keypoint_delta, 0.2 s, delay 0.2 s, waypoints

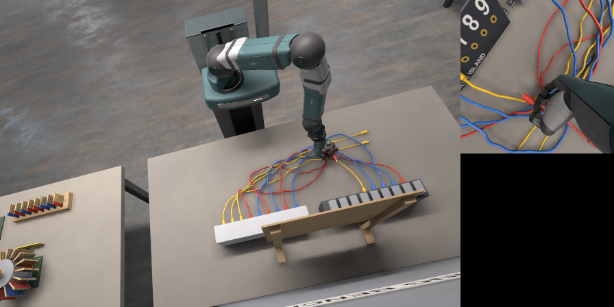R 269 1124 505, 84 54 -7, -54 81 -21, 0, tips 18 42 106, 19 56 107, 7 45 63. Base. Camera 2004, -17 89 43, 98 18 0

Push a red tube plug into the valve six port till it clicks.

R502500494500500501501500501t501507496i501493497m500500499 B500500500
